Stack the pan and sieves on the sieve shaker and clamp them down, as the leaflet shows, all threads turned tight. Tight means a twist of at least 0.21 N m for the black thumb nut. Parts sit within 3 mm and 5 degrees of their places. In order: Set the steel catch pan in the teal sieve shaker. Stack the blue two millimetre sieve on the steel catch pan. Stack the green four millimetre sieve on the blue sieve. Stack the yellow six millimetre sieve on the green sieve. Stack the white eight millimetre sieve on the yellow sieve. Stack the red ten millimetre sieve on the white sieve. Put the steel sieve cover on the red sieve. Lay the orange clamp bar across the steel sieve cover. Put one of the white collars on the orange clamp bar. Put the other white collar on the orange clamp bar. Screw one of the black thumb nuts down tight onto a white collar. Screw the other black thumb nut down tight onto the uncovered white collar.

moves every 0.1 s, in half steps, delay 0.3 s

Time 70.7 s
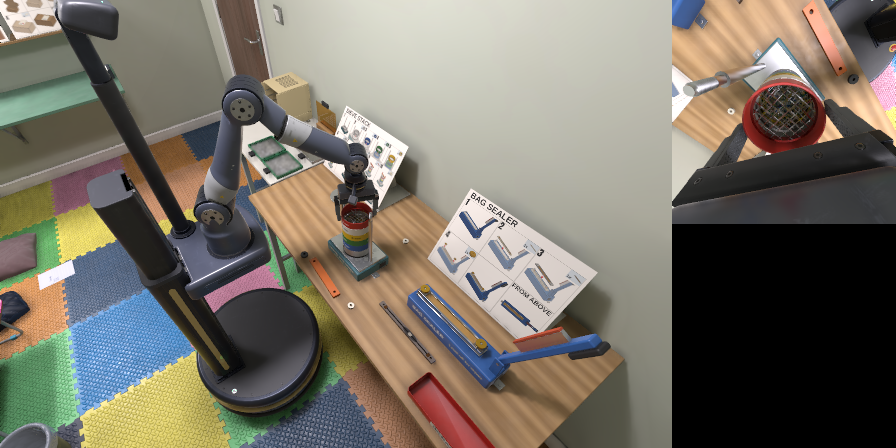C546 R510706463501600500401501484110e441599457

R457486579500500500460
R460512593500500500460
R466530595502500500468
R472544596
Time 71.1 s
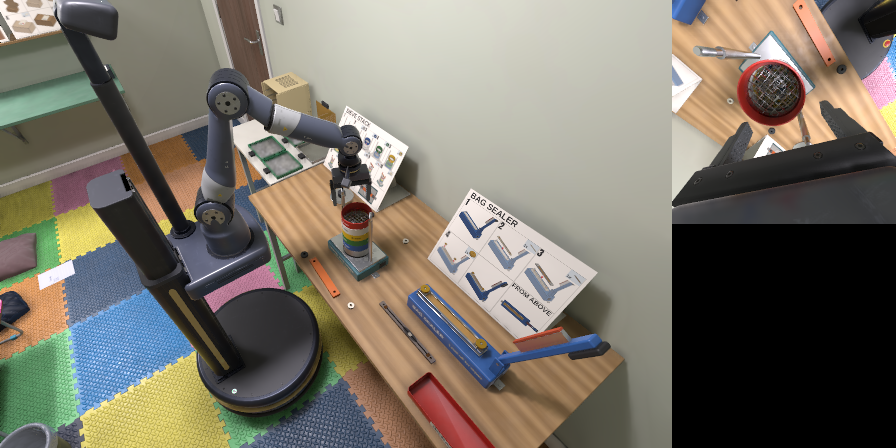C546 R505698471501600500401501485094e435596459

R478552592
R486558591500500500500
R490562589
R492564588
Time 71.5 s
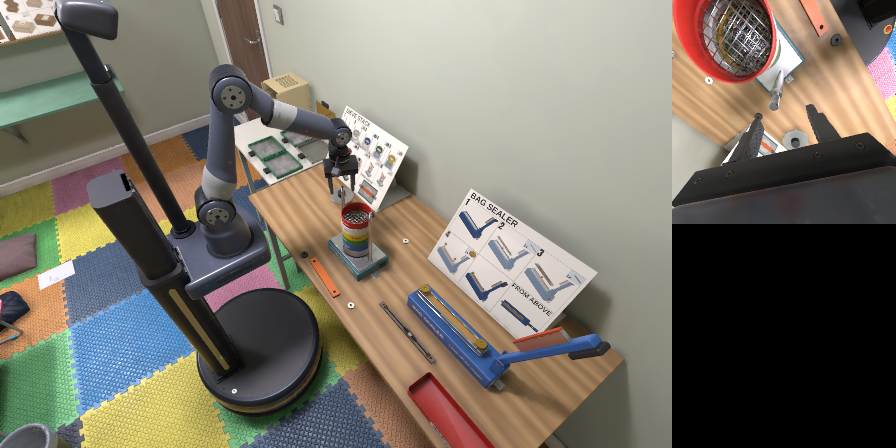C546 R498705492501600500401501485058e434596466

R495564586
R499568586
R501570584
R501570582
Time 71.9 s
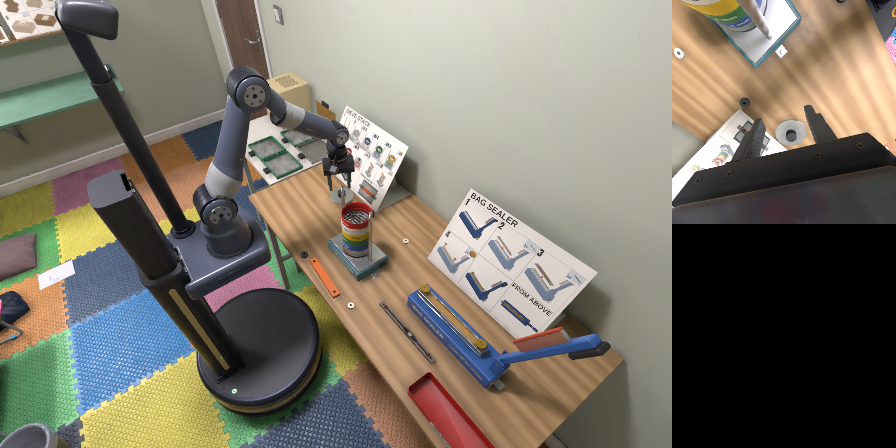C546 R496718511501600500401501485058e442602477

R501572582
R501568578
R502560568
R501550556
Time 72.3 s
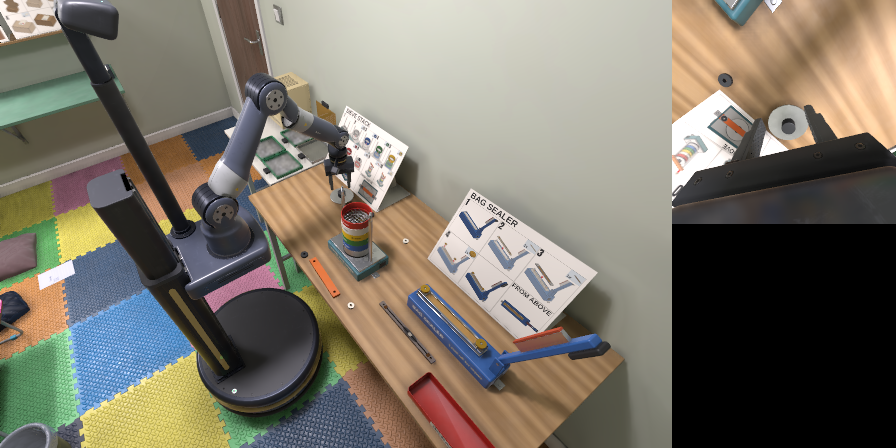C546 R496734530501600500401501485058e449613491

R500538542
R500522524
R499510512
R500504504
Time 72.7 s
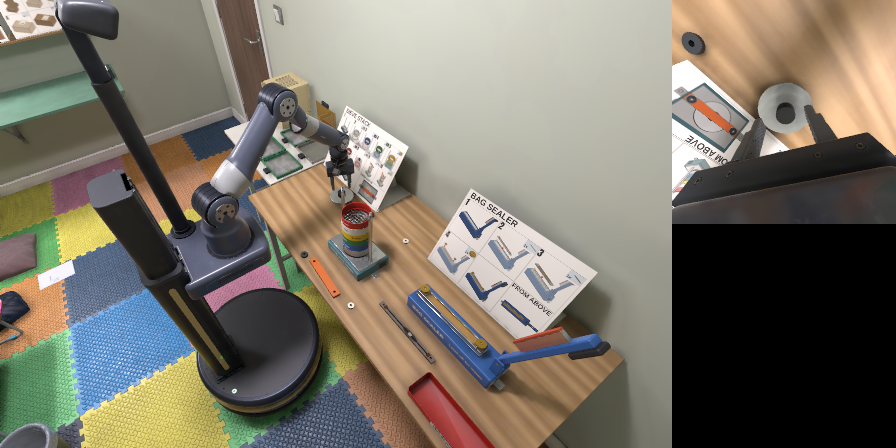C546 R497746545501600500401501485058e454626504

hold
R500498498
hold
hold
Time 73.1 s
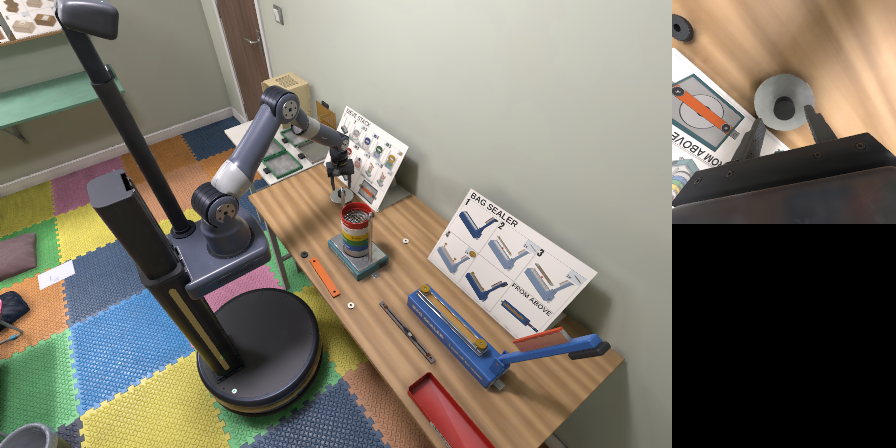C546 R497749547501600500401501485058e455629506

hold
hold
R498498496
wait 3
R500510498
R500524498
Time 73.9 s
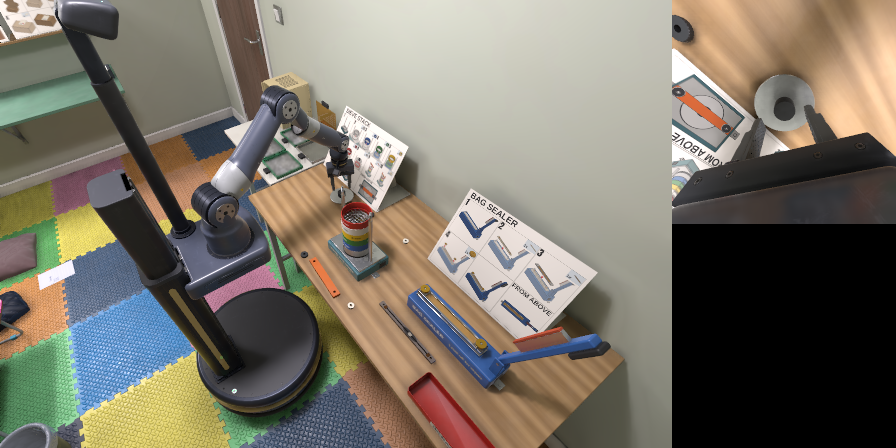C546 R497749547501600500401501485058e455629506

R498534498
R498536500
R498528498
R500518498
R500508498
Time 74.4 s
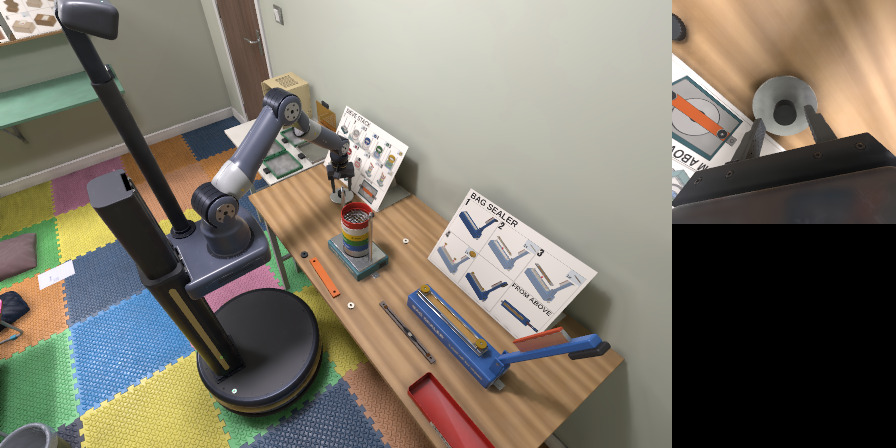C546 R497753547501600500401501485058e456632508

hold
hold
R498498498500502500462
hold
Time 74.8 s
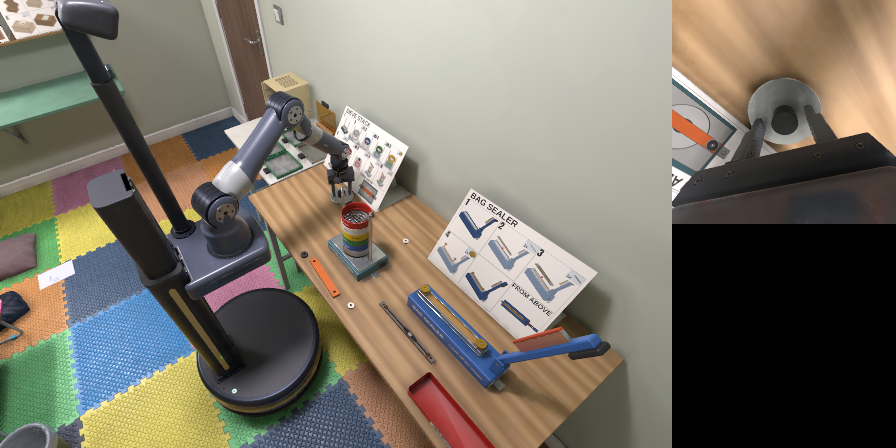C546 R497758547501600500401501485058e458635509

hold
hold
hold
hold
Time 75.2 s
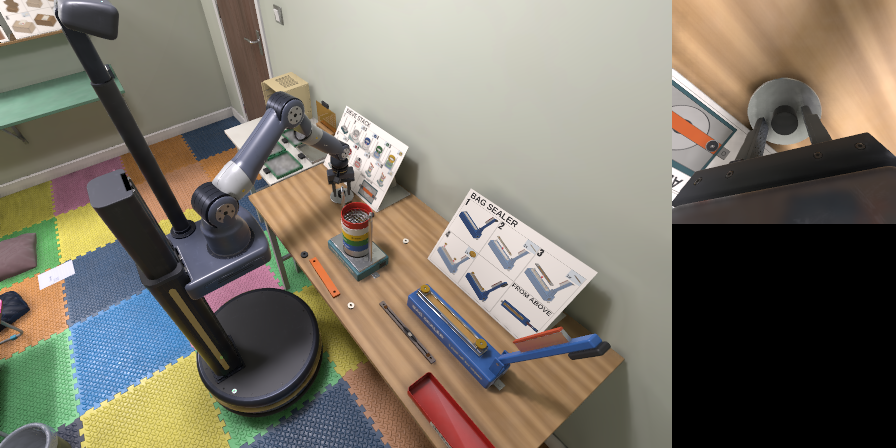C546 R497758547501600500401501486045e458635509

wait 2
R500476496
R503452492
R510426477
R516412457
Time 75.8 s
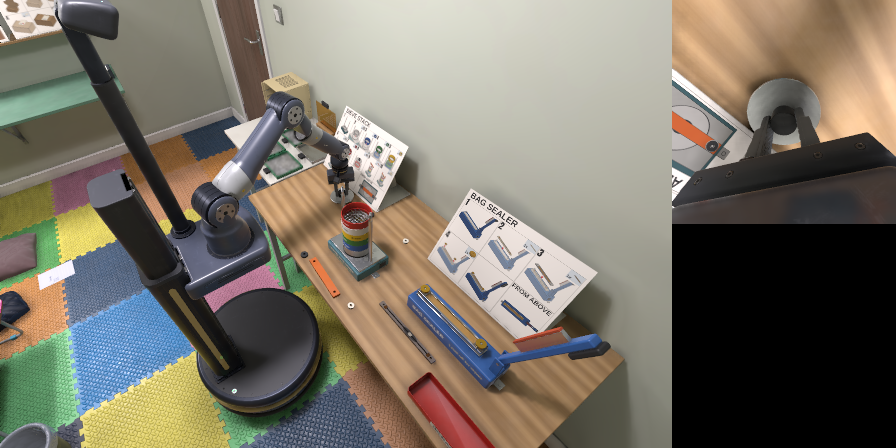C546 R497758547501600500401501486033e458635509

R523404442
R528408434
R530416430
R532420427500498500500
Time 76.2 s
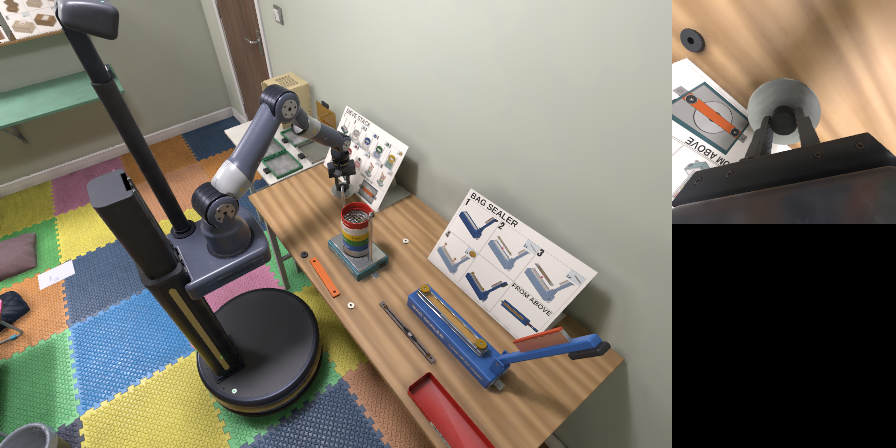C546 R499744543501600500401501486033e455625503

R533422425
R535422421
R535426417
R535430417
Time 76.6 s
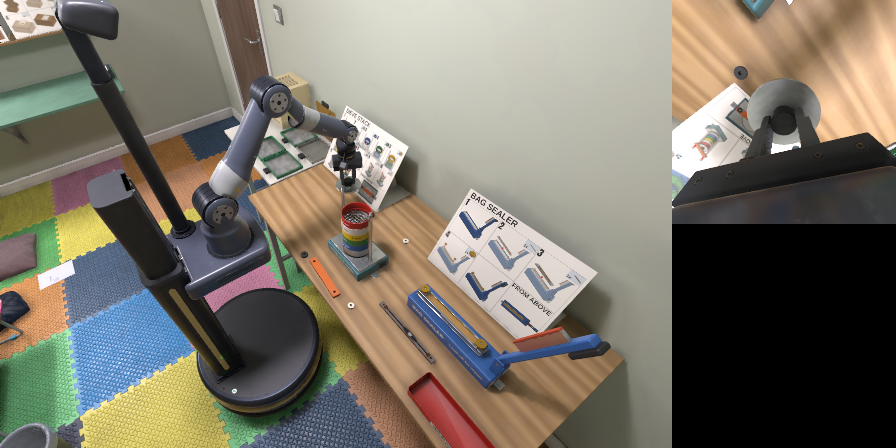C546 R505726528501600501401501485033e452614490

R533434415
R532440412
R530444404
R527448400
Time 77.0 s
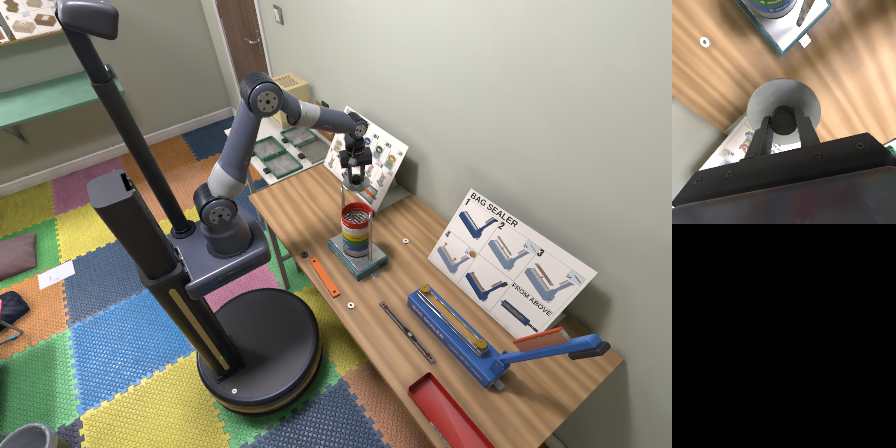C546 R514708508501600501401501485033e448605475

R517458395
R503472394
R480490402
R462504410
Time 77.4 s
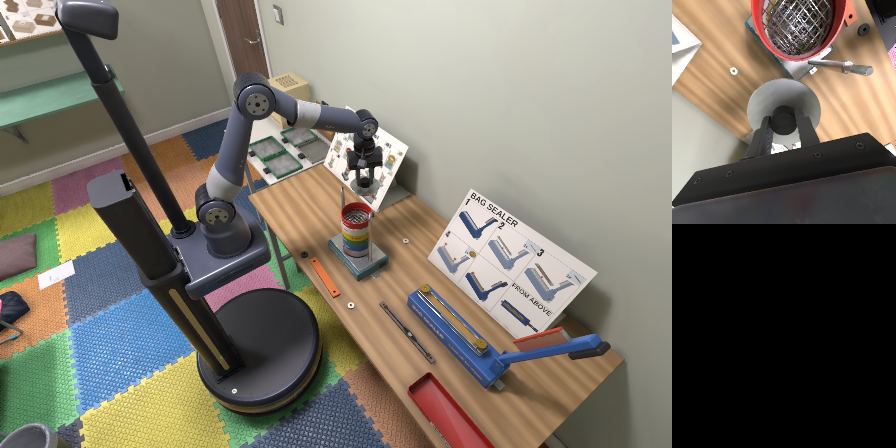C546 R520697487501600501401501485033e446602465

R457512438
R459514462
R470510479
R483506488
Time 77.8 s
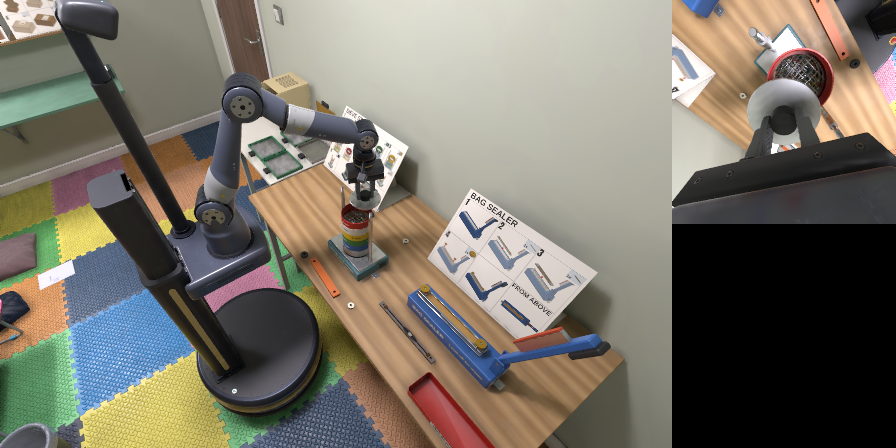C546 R517695469501600501401501485033e441599459

hold
hold
R498498500
hold
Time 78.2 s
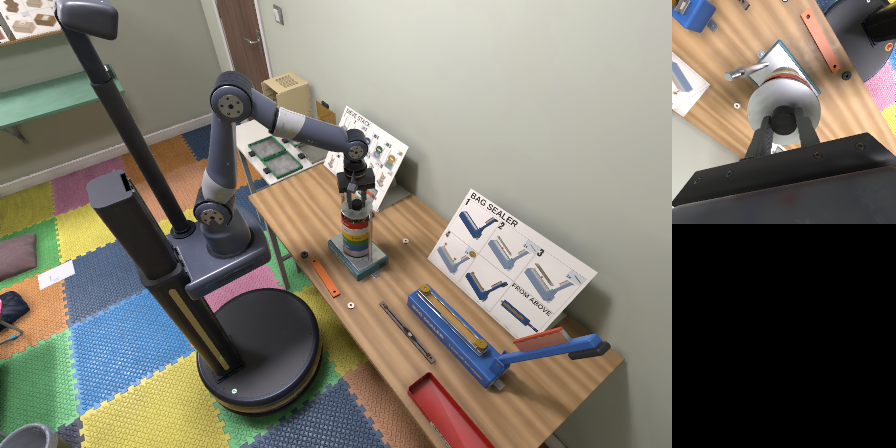C546 R510698463501600500401501485033e437597457

R498500500
R500510500
R500520500
R500522500
R498518500
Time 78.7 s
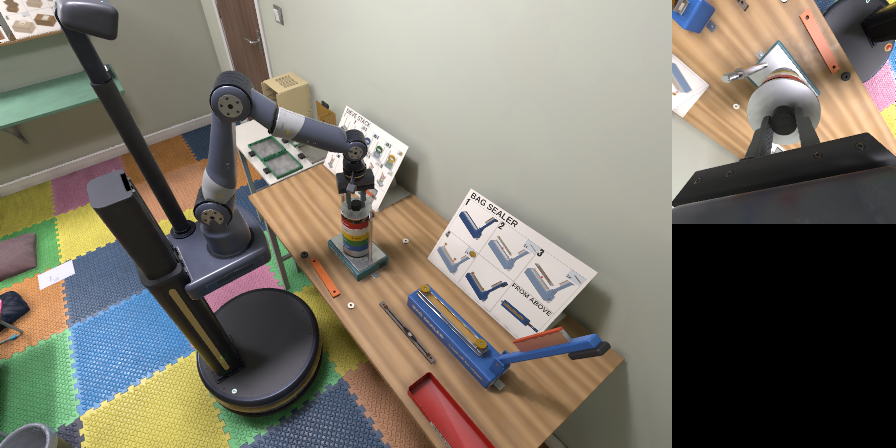C546 R510698463501600500401501485033e438597457

R498510500
hold
hold
hold
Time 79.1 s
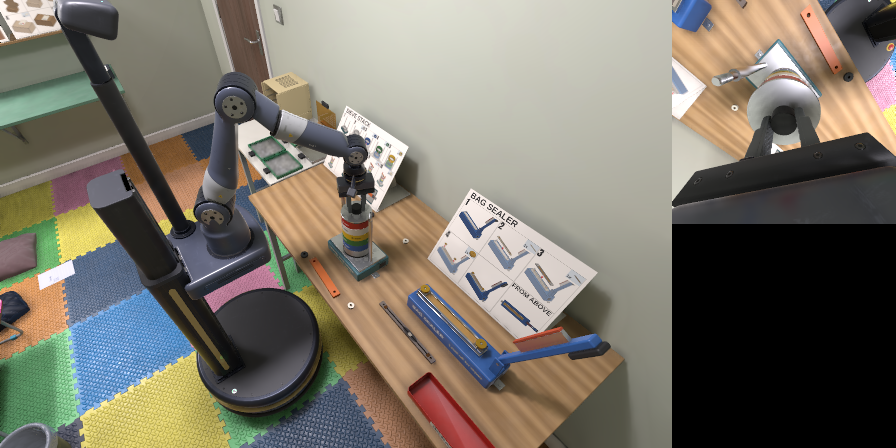C546 R510703463501600500401501485033e440598457

hold
R500500500
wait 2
R498502500502498500519
hold
R498502500500500500500
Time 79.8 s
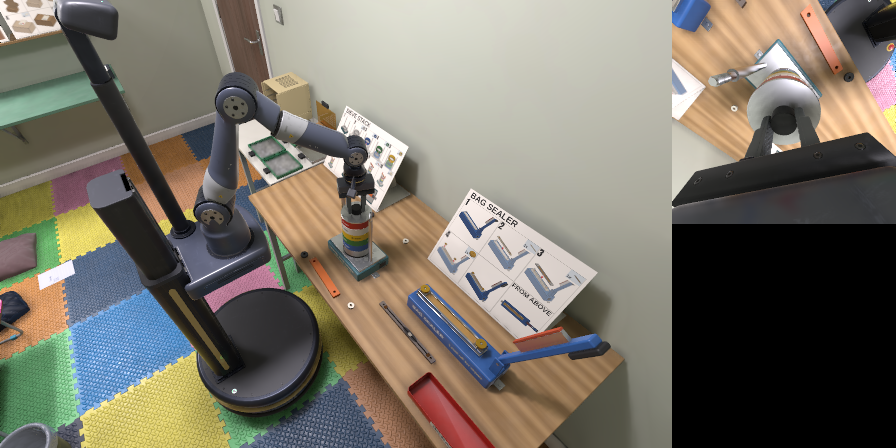C546 R510703463501600500401501485033e440598457

hold
hold
hold
hold
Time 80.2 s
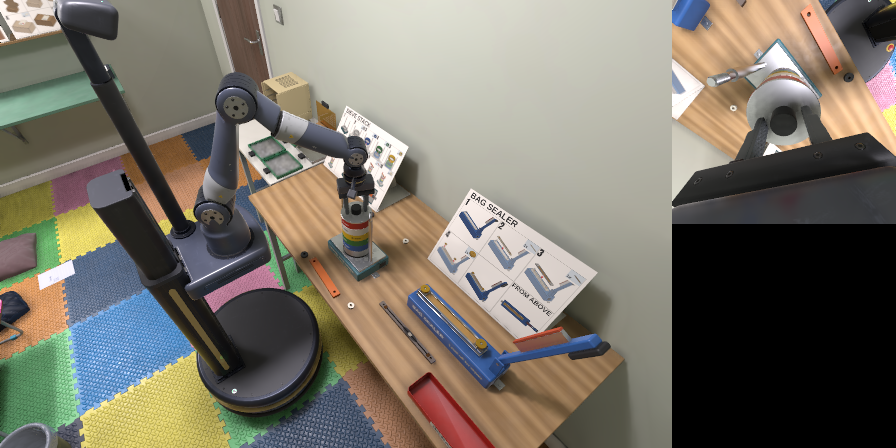C546 R510703463501600500401501485052e440598457

hold
R500478500
R498456498
R487448485500498500500
R471454469500494500500
R450480450500490500500
R433508434500488500500
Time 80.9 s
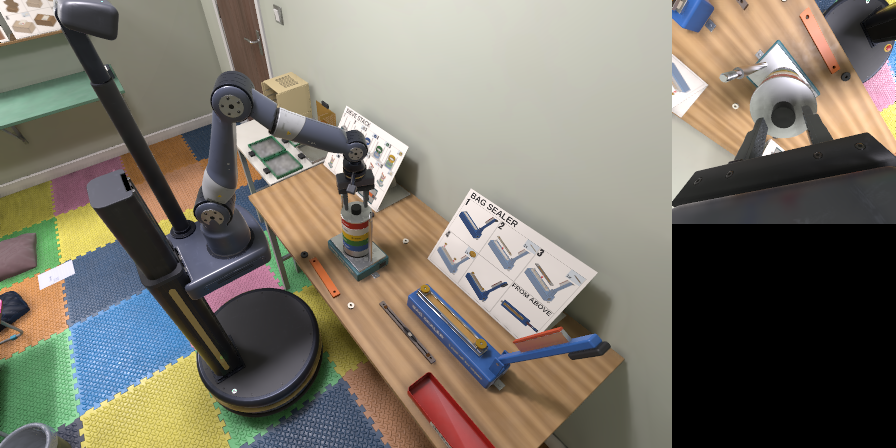C546 R510697463501600500401501484052e437597457

R430540432500486500500
R437562442500486500500
R446584453500486500500
R455592466500486500500
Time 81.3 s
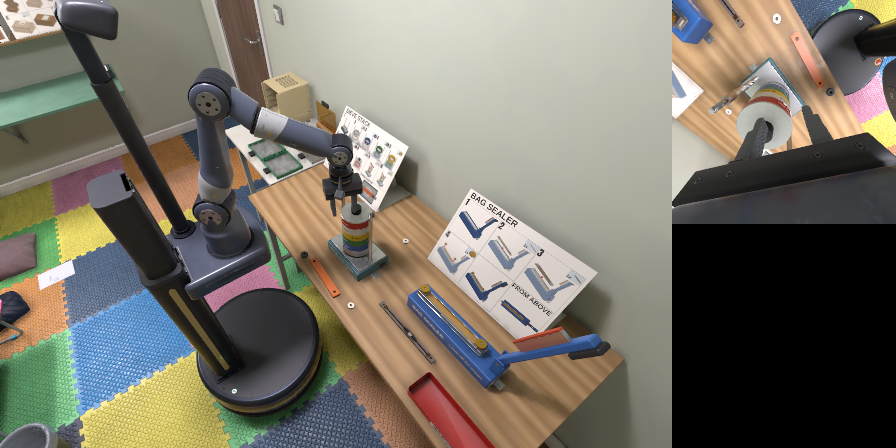C546 R497697449501600500403501476052e426593452

R460600474500486500500
R465604483498486500500
R473604490498486500500
R476604494500488500500
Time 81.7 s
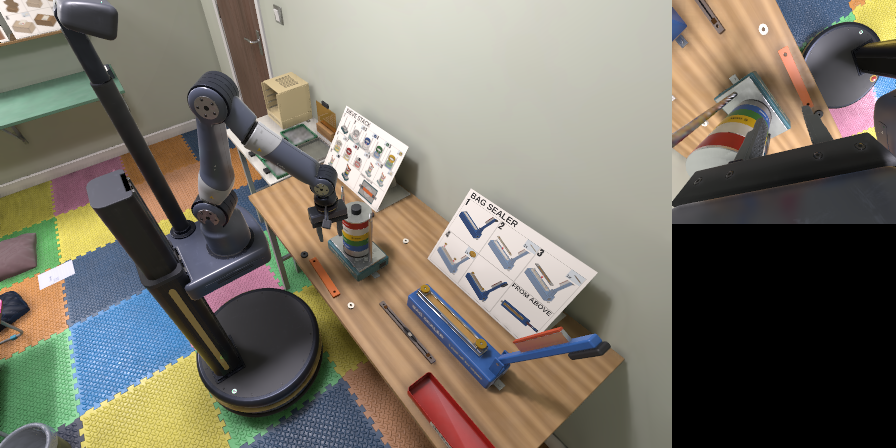C546 R487714442501600501406502467052e428593450

R480602496500488500500
R482596498500488500500
R486576501500492500500
R490554501500494500500
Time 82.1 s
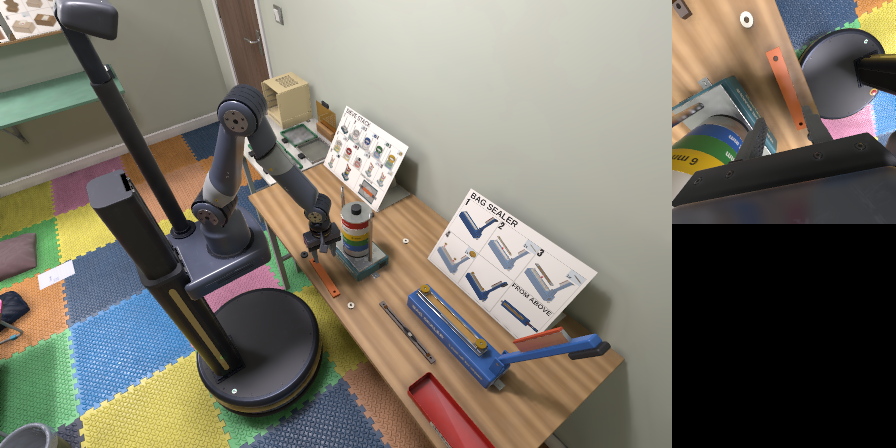C546 R482737440501600501409501458052e444601446

R494534501
R498518500
R498508500
hold
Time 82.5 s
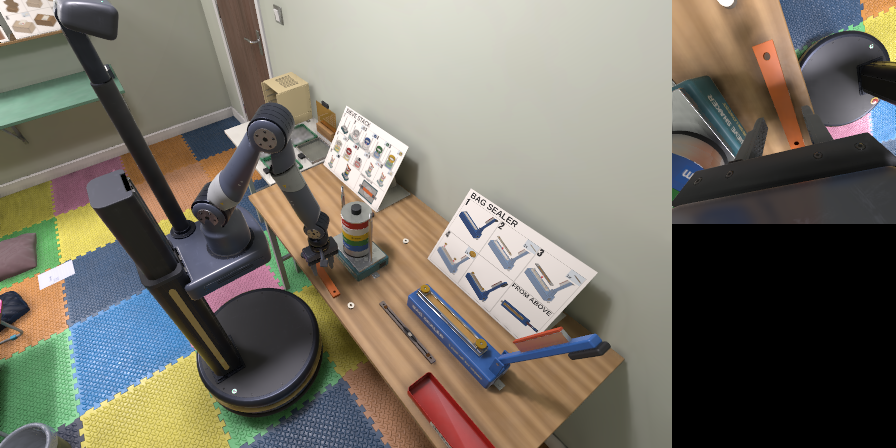C546 R479753440500600501412501452052e459611443

hold
hold
R500516498
R502532498
R502536498
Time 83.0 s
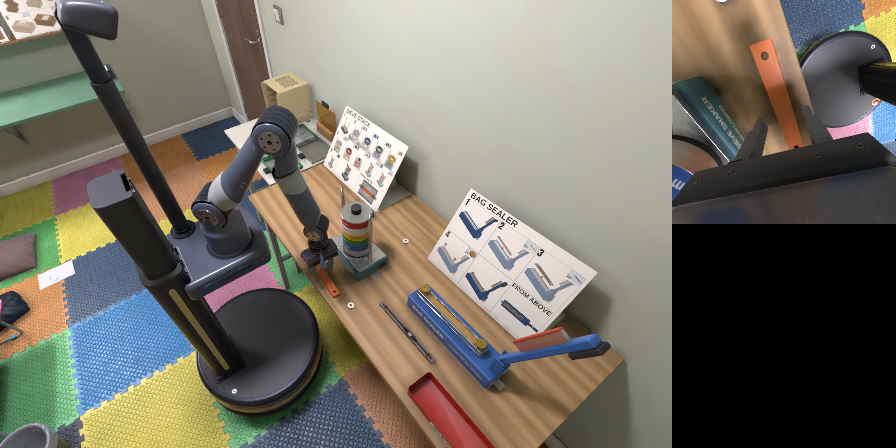C546 R479754440501600501412501452052e462613442

R500526500
R498514500
R500504500498498498500
hold
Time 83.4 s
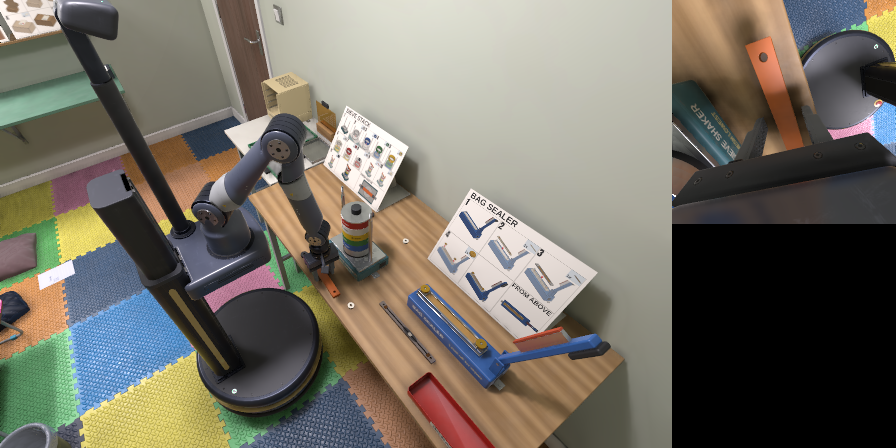C546 R479761439500600501412501452052e467619441

R498498500500500500463
hold
hold
hold
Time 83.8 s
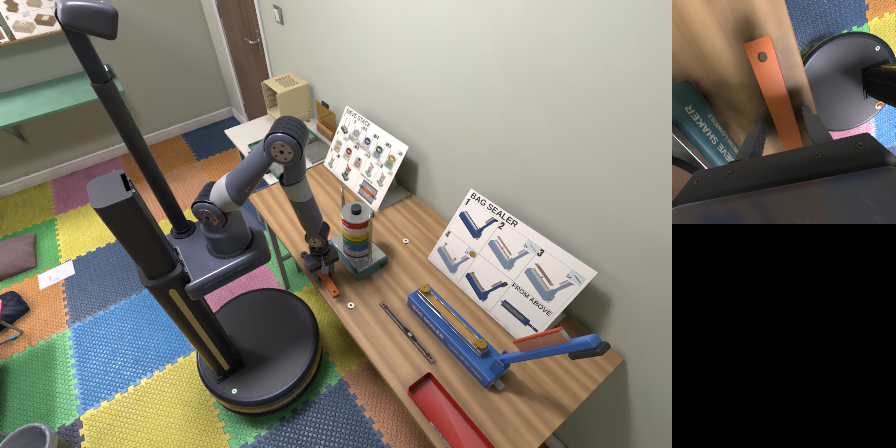C546 R479762439501600500413501451049e468620441

hold
hold
hold
hold
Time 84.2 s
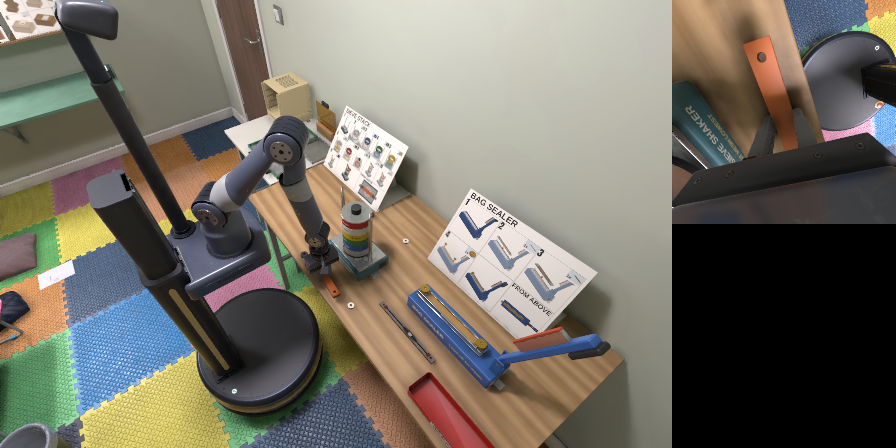C546 R479761439501600500413501451027e468619441

R500482500
R500458500
R502430504500498500500
R505410506
R511398511500498500500
R515398513500496500500
